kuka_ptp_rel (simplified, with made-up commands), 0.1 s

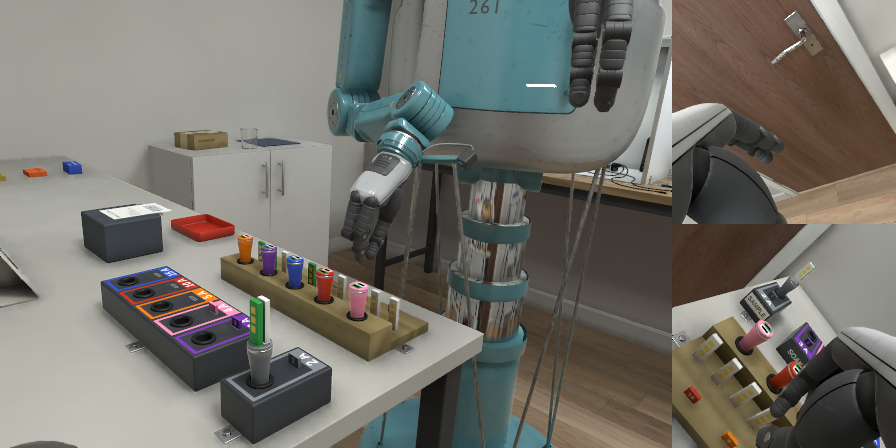R joints -10 13 -40 120 -38 -79 54, 324 -138 83, 7 -11 -99, 96 -25 10, 3, tips 15 33 124, 16 60 125, 6 43 74. L joints 72 31 -72 121 39 -98 77, 464 92 309, 0 0 -100, -100 0 0, 96, tips 15 12 123, 21 -106 124, 4 -106 125. Torso joints 361. Base. Camera 947 70 313, -89 -36 -28, -39 92 4

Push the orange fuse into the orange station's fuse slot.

R: PTP_REL {A1 0.18, A2 0.09, A3 -0.40, A4 -0.28, A5 -0.65, A6 -0.64, A7 3.70}
R: GRIP(3.6)
L: PTP_REL {A1 -0.01, A2 -0.02, A3 -0.01, A4 -0.06, A5 -0.01, A6 0.03, A7 -0.02}
